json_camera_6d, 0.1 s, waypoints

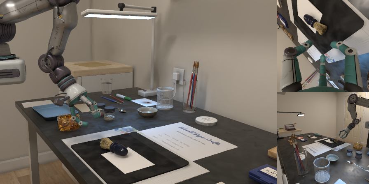R -151 86 969, 60 80 -1, -41 31 86, 47, tips 0 -35 123, 24 14 123, -24 14 123. Camera 397, 1 -97 -22
{"arm": {"position": [-0.151, 0.086, 0.969], "rotation": [-0.693, 0.507, -0.513, -0.408, 0.311, 0.858], "gripper": 0.047, "thumb": [0.000, -0.035, 0.123], "index": [0.024, 0.014, 0.123], "middle": [-0.024, 0.014, 0.123]}}

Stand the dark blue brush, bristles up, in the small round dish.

{"arm": {"position": [-0.119, 0.112, 0.936], "rotation": [-0.655, 0.565, -0.502, -0.280, 0.435, 0.856], "gripper": 0.050, "thumb": [0.000, -0.031, 0.123], "index": [0.028, 0.016, 0.123], "middle": [-0.027, 0.016, 0.123]}}
